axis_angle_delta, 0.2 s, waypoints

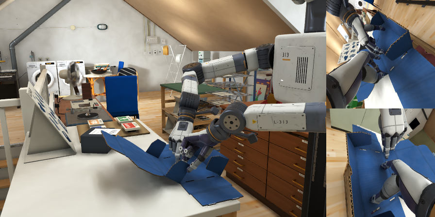R 569 -38 865, 3 2 -100, 66 75 3, 96, tips 16 -11 122, 24 106 124, 7 105 125, -10 41 66, -21 39 60. L 618 97 899, 51 -1 -86, 3 100 0, 23, tips 13 -42 122, 21 -106 124, 3 -55 121, -10 -40 66, -21 -39 60. Base. Camera 969 810 1264, -34 -91 -22, -93 36 -3

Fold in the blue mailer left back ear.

right position: -0.1 -0.4 -1.5; rotation: -0.62 0.75 -0.22 1.8; thumb: -0.1 0.3 0.1; index: 0.0 0.1 0.0; middle: -0.3 -0.1 0.2; ring: 0.0 0.0 0.0; little: 0.0 0.0 0.1
left position: -1.5 0.0 -1.3; rotation: -0.08 1.00 0.01 0.7; gripper: 0.9; thumb: 0.4 -1.2 -0.5; index: 0.0 0.0 0.0; middle: 0.1 0.9 -0.5; ring: 0.0 0.0 0.0; little: 0.0 0.0 0.0
